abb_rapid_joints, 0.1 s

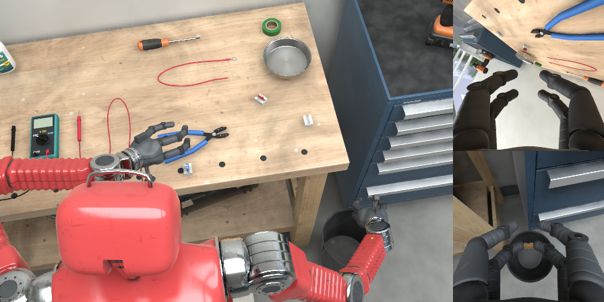R joints -6 29 23 48 -89 27 -164, 361 -653 557, 70 -15 -70, -20 -98 0, 30, tips 18 -23 147, 18 23 147, -18 14 145, -18 -15 145. L joints 81 33 -94 131 -164 51 -172, 458 -87 1047, 58 -71 -40, 58 71 -41, 33, tips 18 24 147, 18 -25 147, -18 -25 146, -18 24 147. Torso joints 456. Camera -255 -177 2243, 47 -2 -88, -14 -99 -5
T_ROB_R: MoveAbsJ [-5.5,29.3,22.6,48.2,-89.5,27.1,-163.9], vmax, fine, tool0;
T_ROB_R: g_MoveTo 30.1;
T_ROB_R: Set_thumb [18.4,-23.1,146.6];
T_ROB_R: Set_index [18.4,23.0,146.7];
T_ROB_R: Set_middle [-18.4,14.4,145.0];
T_ROB_R: Set_ring [-18.4,-15.0,144.8];
T_ROB_L: MoveAbsJ [81.2,32.8,-94.1,130.7,-164.1,51.2,-172.4], vmax, fine, tool0;
T_ROB_L: g_MoveTo 33.0;
T_ROB_L: Set_thumb [18.4,24.4,146.5];
T_ROB_L: Set_index [18.4,-24.6,146.5];
T_ROB_L: Set_middle [-18.4,-24.7,146.5];
T_ROB_L: Set_ring [-18.4,24.4,146.6];
Set_torso [455.7];

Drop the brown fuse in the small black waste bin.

T_ROB_R: MoveAbsJ [-3.0,28.8,23.5,43.7,-87.5,27.6,-169.2], vmax, fine, tool0;
T_ROB_R: g_MoveTo 29.9;
T_ROB_R: Set_thumb [18.4,-23.4,146.8];
T_ROB_R: Set_index [18.4,22.7,147.1];
T_ROB_R: Set_middle [-18.4,-4.2,136.3];
T_ROB_R: Set_ring [-18.4,3.6,136.1];
T_ROB_L: Set_thumb [18.4,24.5,146.5];
T_ROB_L: Set_index [18.4,-25.0,146.4];
T_ROB_L: Set_middle [-18.4,-24.6,146.5];
T_ROB_L: Set_ring [-18.4,24.9,146.1];
